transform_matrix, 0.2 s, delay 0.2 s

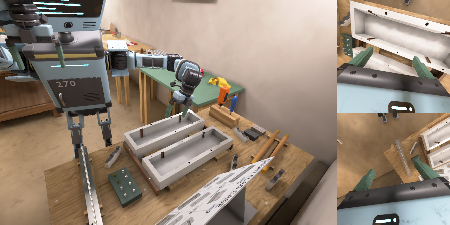R 434 -30 445, 0 1 -100, 1 100 1, 110. L 443 478 167, 3 -33 -94, -31 90 -32, 110. Base. Camera 1103 177 643, -78 31 -54, 33 94 6
right matrix: -1.000 0.013 -0.002 0.434 0.013 1.000 0.008 -0.030 0.002 0.008 -1.000 0.445; gripper: 0.110
left matrix: -0.950 -0.309 0.033 0.443 -0.303 0.895 -0.327 0.478 0.072 -0.321 -0.944 0.167; gripper: 0.110
base: 0.000 0.000 0.000

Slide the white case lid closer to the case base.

left matrix: -0.965 -0.261 0.003 0.474 -0.255 0.942 -0.218 0.464 0.054 -0.211 -0.976 0.158
